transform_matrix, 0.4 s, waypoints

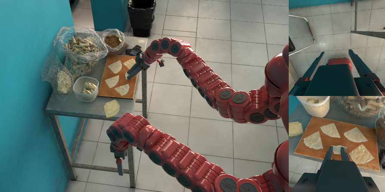R 727 -499 737, 63 10 -77, 16 -99 1, 25. L 669 -11 721, 0 0 -100, 0 -100 0, 80. Camera 464 695 1989, 10 -64 -76, -99 -15 -1
right matrix: 0.761 0.160 0.629 0.727 0.127 -0.987 0.097 -0.499 0.637 0.006 -0.771 0.737; gripper: 0.025
left matrix: 1.000 0.001 -0.003 0.669 0.001 -1.000 0.003 -0.011 -0.003 -0.003 -1.000 0.721; gripper: 0.080

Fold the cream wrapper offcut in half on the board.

right matrix: 0.770 0.168 0.615 0.728 0.131 -0.986 0.104 -0.510 0.624 0.000 -0.782 0.748; gripper: 0.015
left matrix: 1.000 0.001 -0.002 0.669 0.001 -1.000 0.002 -0.012 -0.002 -0.002 -1.000 0.721
